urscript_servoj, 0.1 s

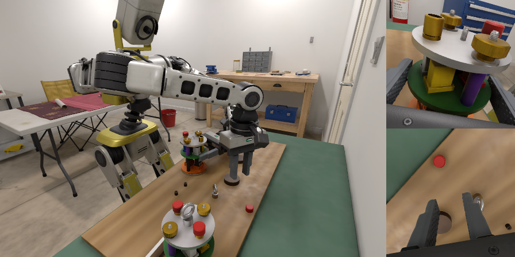R joints 98 21 -110 67 -76 78 74, 549 -130 115, -1 0 -100, -51 -86 1, 31. L joints 58 32 -91 86 -19 54 -110, 346 -47 85, -38 -92 -9, -93 38 1, 94. Torso joints 376. Base. Camera 704 -578 424, -52 77 -36, 83 55 -2
servoj([1.7045, 0.3597, -1.9126, 1.1691, -1.3333, 1.3622, 1.2983]) # right
rq_move(183) # right
servoj([1.0078, 0.5649, -1.5969, 1.5032, -0.3268, 0.9416, -1.9282]) # left
rq_move(36) # left
set_torso([0.376])
set_base([0.000, 0.000, 0.0000])

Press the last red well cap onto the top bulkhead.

servoj([1.6060, 0.2773, -1.9110, 0.9294, -1.3419, 1.3287, 1.1490]) # right
servoj([1.0068, 0.5652, -1.5954, 1.5038, -0.3270, 0.9426, -1.9325]) # left
rq_move(59) # left
set_base([0.000, 0.000, 0.0001])
